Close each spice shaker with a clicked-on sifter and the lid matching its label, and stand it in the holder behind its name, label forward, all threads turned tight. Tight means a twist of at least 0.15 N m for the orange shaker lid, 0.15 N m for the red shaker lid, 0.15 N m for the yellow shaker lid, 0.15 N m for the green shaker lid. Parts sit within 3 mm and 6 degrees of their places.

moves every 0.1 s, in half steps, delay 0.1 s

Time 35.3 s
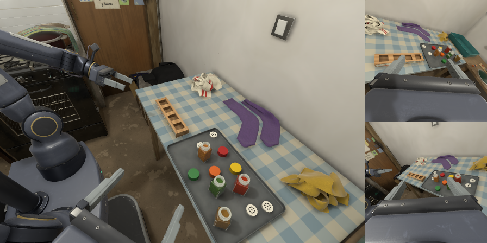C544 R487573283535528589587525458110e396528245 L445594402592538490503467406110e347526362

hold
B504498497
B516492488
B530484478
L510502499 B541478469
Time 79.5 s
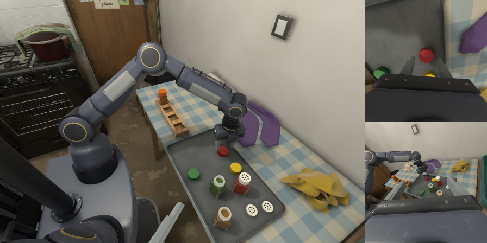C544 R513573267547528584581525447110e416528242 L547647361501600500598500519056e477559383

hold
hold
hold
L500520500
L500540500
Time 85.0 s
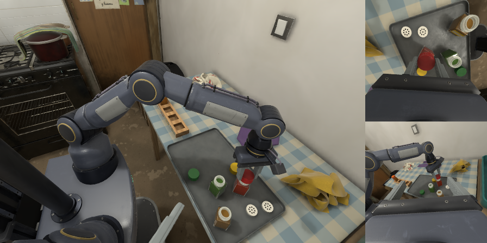C544 R513573267547528584581525447110e416528242 L556632320501599489400500490043e481557344

L497508505512500501500
L498512506
L498514503
L499516502
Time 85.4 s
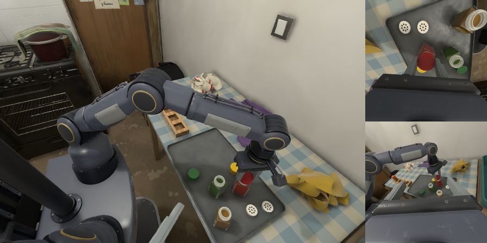C544 R513573267547528584581525447110e416528242 L556634320500600500401500490043e481560339

L499520502500504500500
L499518502500526500500
L497510501500552500500
L497510501500580500500
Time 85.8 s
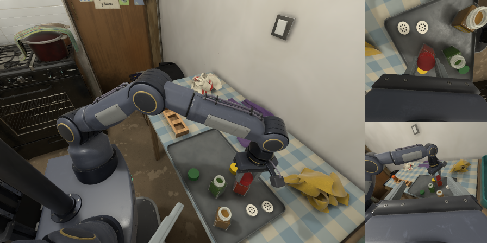C544 R513573267547528584581525447110e416528242 L556636320500600500400500497043e482560340

L499510502500598500500e508506524
L498512503500608500500
L498512503500608500500
L496512502500610500500
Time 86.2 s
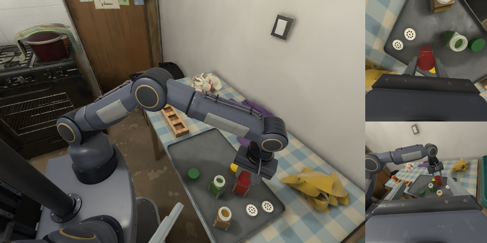C544 R513573267547528584581525447110e416528242 L556636320500600500419500558043e483561344

L497512501502608501500
L499512502500608500500
L498512503500608500500
L498512503501610498500
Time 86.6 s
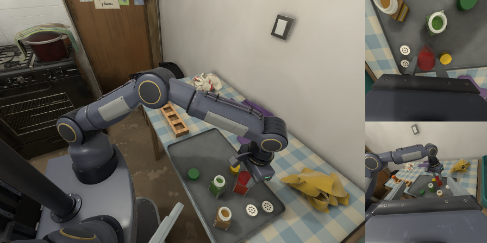C544 R513573267547528584581525447110e416528242 L556636320500600500484500599043e484562347

L499512502501608498500
L499512502500610500500
L499512502500608500500
L499512502501608498500
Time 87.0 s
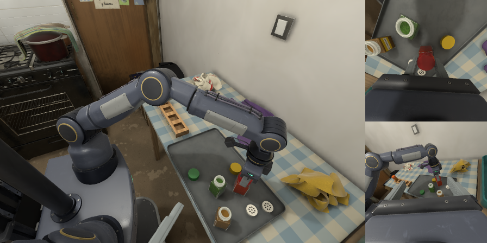C544 R513573267547528584581525447110e416528242 L556636320500600500559500580043e485563351

L499512502501610498500
L499512502500606500500
L499512502500608500500
L499512502500608500500
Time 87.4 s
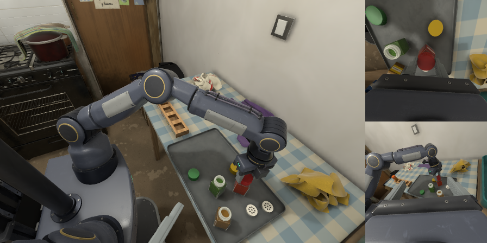C544 R513573267547528584581525447110e416528242 L556636320500600500599500515043e486565353

L499512502500608500500
L499512502500608500500
L499512502500608500500
L499512502500608500500
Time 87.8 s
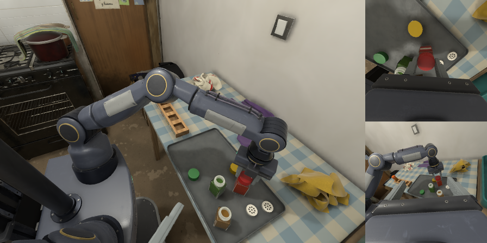C544 R513573267547528584581525447110e416528242 L556636320500600500580500441043e487567356

L499512502500608500500
L499512502500592500500
L497512501500574500500e506514516
L497510501500542500500
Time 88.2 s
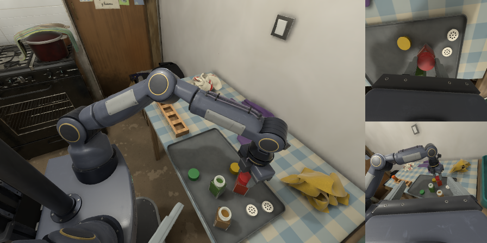C544 R513573267547528584581525447110e416528242 L556636320500600500520500402043e488568358

hold
hold
hold
L498498503
L493482507500498500500
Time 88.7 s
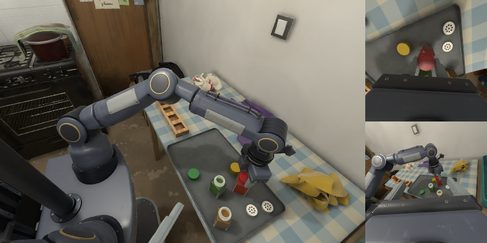C544 R513573267547528584581525447110e416528242 L556636320500600500502500400043e488569359

L478458529500484500500
L460440553501466498500
L441448581502446497500
L428468601504434498500
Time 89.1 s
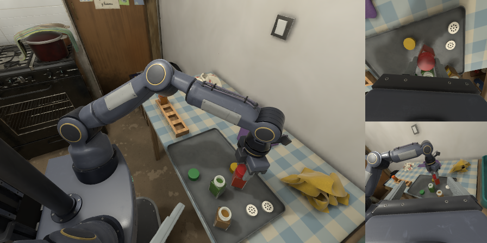C544 R513573267547528584581525447110e416528242 L552630326501600501514501401043e484562365

L421484611504428498500
L418492612504426498500
L422498607502428497500
L421498608502428497500
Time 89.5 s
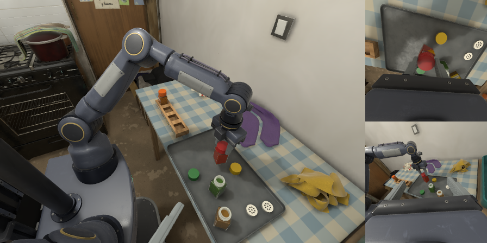C544 R513573267547528584581525447110e416528242 L537625348502600504561502421043e468547380

L420498610503428495500
L421496608503428495500
L421496611502426494500
L421498611502428494500
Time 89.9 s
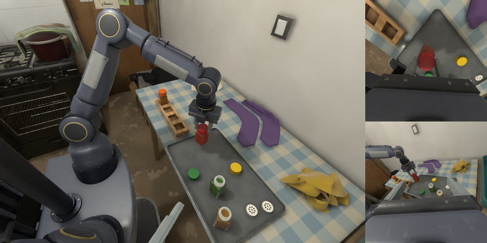C544 R513573267547528584581525447110e416528242 L520626371503600507593500462043e449537389

L421498608503430492500
L422498607503428492500
L422496607503428492500
L421498608503428492500
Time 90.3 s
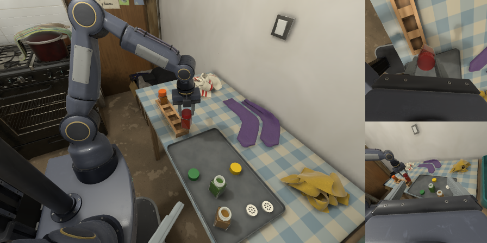C544 R513573268547528584581525447110e417528242 L504626394504599510599494515043e431532391

L421498608501428491500
L425498602501432491500
L435498587501442491500
L450498568503454492500
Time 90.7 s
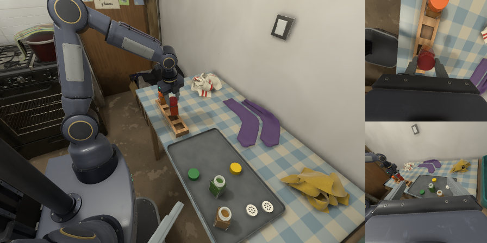C544 R513573268547528584581525447110e416528242 L488626417505599513577488562043e419529390

L470496542501472496500
L486496522501486498500
L492498509
hold
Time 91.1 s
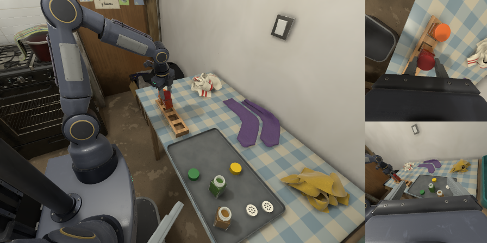C544 R513573268547528584581525447110e416528242 L480625427505599514560485579043e416529390

L498498499
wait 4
L499498497
hold
hold
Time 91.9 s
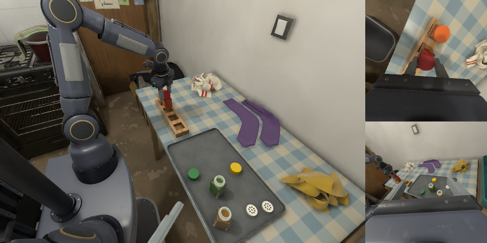C544 R513573268547528584581525447110e416528242 L480625428505599515560485579043e416529390

hold
L499508497500506500500
L499518497501514503500
L499518497
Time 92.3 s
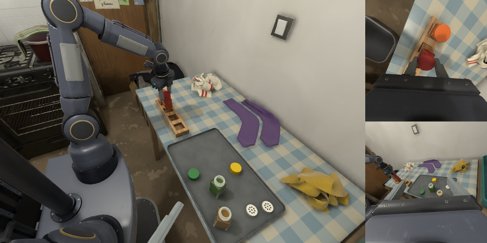C544 R513573268547528584581525447110e416528242 L480627427505599515562485577043e416529390

L499512497
L497506498
L497502498
L496500495
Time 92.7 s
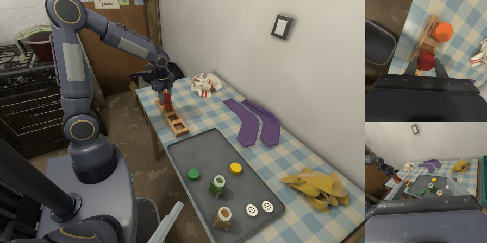C544 R513573268547528584581525447110e416528242 L480630427505599515565486575043e417529391

hold
L500500500493500503500
L503500507485500504500
L504502512481500507500
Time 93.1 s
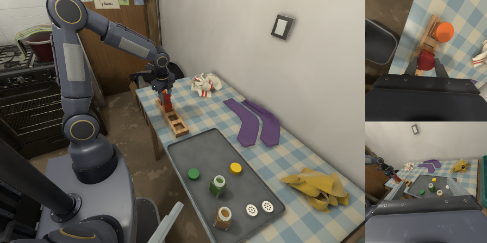C544 R512573268547528584581525447110e416528242 L480630427503599512565489575043e418529391

L504504512482500505500
L503508509489500502500
L500510507494500501500
L499506504
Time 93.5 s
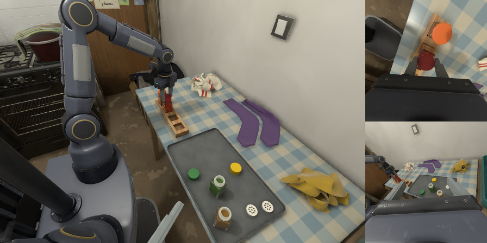C544 R513573268547528584581525447110e416528242 L481632429500600501565499576043e422532395

hold
L498498499500500500500
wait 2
L498504499
L500512500
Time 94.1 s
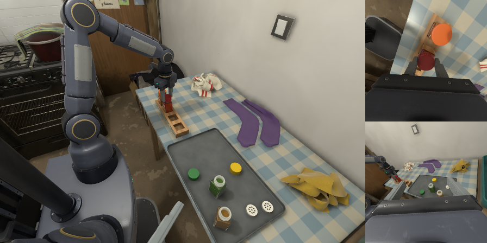C544 R513573268547528584581525447110e416528242 L481633430500600500565500576043e423533396

L500512500
L498506499500500500514
hold
hold
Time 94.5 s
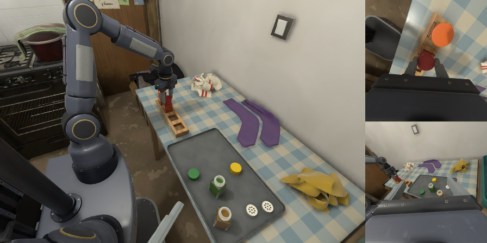C544 R513573268547528584581525447110e416528242 L481635430500600500565500576043e424533397

hold
hold
hold
L500498500500496500500
L500498500500476500500
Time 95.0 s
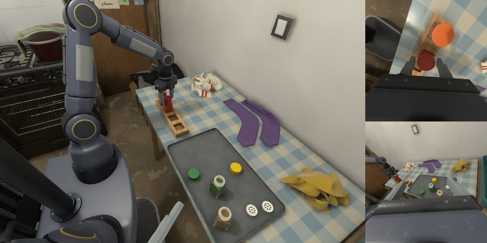C544 R513573268547528584581525447110e416528242 L481635430500600500565500576057e424533397

L499500497500450500500
L499500497500424500500
L498498499500406500500
L498498499501400498500
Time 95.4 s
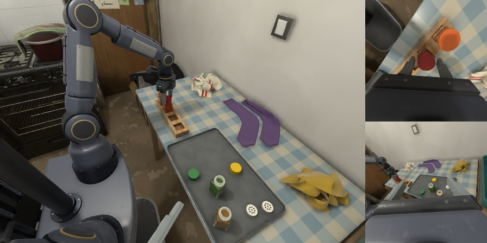C544 R513573268547528584581525447110e416528242 L481635430500600500536500593057e425533396

L499498497501396498500
L499498497500398500500
L498500499500398500500
L498500499500398500500
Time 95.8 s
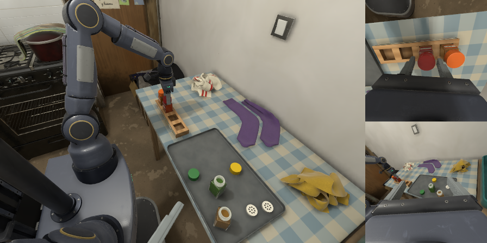C544 R513573268547528584581525447110e416528242 L481635429500600500462500593057e427532394

L500498500500396500500
L501498498500396500500
L501498498500396500500
L498498499500398500500
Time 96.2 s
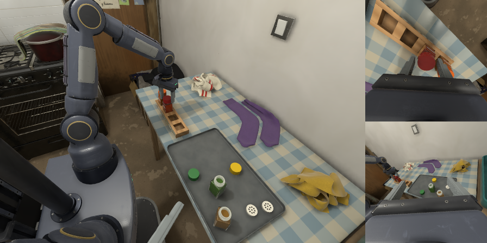C544 R513573268547528584581525447110e416528242 L481635429500600500409500542057e429531392

L497498501500398500500
L500500500501396498500
L500500500501396498500
L498498499500396500500
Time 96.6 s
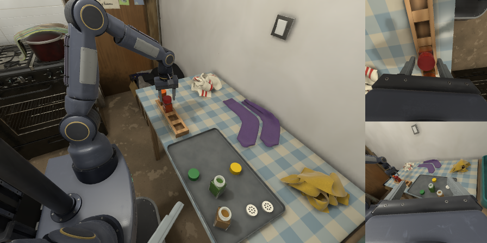C544 R513573268547528584581525447110e416528242 L481635430500600500405500468057e432531389

L498498499500398500500
L500498500500398500500
L500500500500400500500
L497500501501416498500
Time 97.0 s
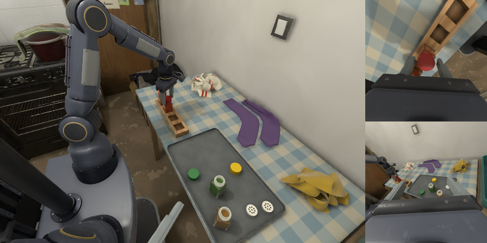C544 R513573268547528584581525447110e416528242 L481635430500600500453500412057e435531386

L498498499501436498460
L498498499500466500460
L498498499500488500460
L497500501500498500460
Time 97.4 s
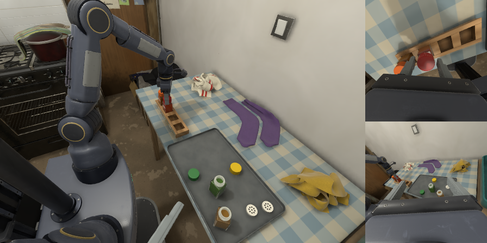C544 R513573268547528584581525447110e416528242 L481635430500600500498500400050e437530384

L498498499500500500490
L498498499500502500490
L498500499500506500490
L498502499500526500500
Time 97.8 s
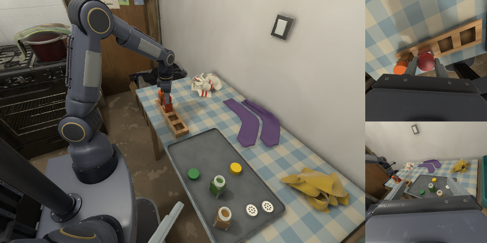C544 R513573268547528584581525447110e416528242 L481635430500600500499500400043e437530384

L498506499500554500500
L498508499500580500500
L498512499500598500500
L498512499500608500500
